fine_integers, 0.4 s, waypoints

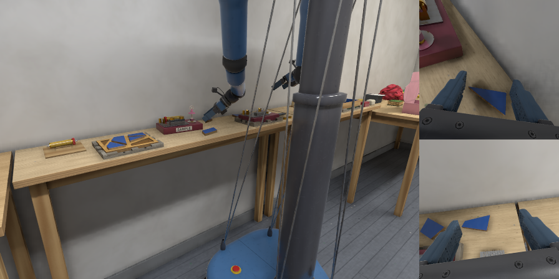R 414 -466 171, 82 5 -57, 6 -100 0, 94. L 518 5 27, 50 58 -64, 76 -65 0, 72. Base. Camera -558 758 325, 77 -56 -31, -59 -81 0
41431,-46594,17058,-27574,-793,-14364,9400,51840,455,2728,-23285,-10709,-10924,7162,0,0,0

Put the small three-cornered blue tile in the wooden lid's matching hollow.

41410,-46602,17084,-27572,-796,-14370,9400,51830,483,2439,-23304,-10705,-10917,7162,-2,1,1
